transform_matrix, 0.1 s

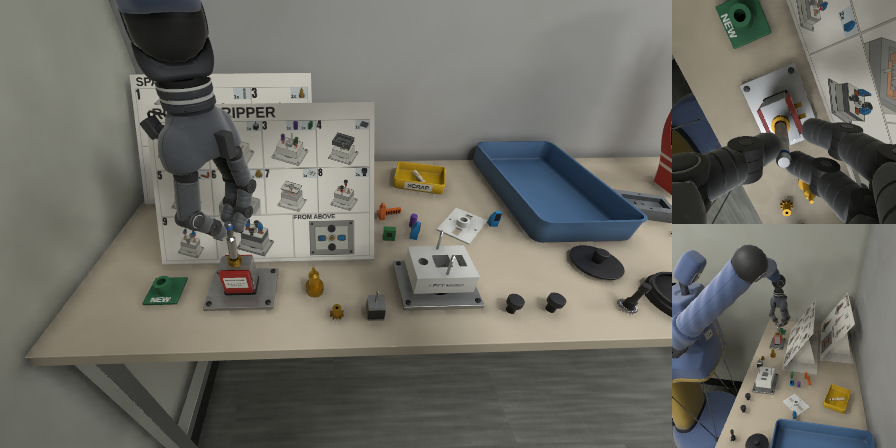R 529 119 155, 0 1 -100, 86 -50 -1, 9, tips 0 -14 176, 15 23 178, -15 12 179. Camera 140 -12 461, 77 -8 -64, -11 -99 0
matrix: 0.504 0.864 -0.002 0.529 0.864 -0.504 0.007 0.119 0.005 -0.005 -1.000 0.155; gripper: 0.009; thumb: 0.000 -0.014 0.176; index: 0.015 0.023 0.178; middle: -0.015 0.012 0.179

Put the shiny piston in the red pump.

matrix: 0.504 0.864 -0.002 0.530 0.864 -0.504 0.007 0.119 0.005 -0.005 -1.000 0.152; gripper: 0.000; thumb: 0.000 -0.010 0.174; index: 0.015 0.024 0.178; middle: -0.015 0.005 0.176
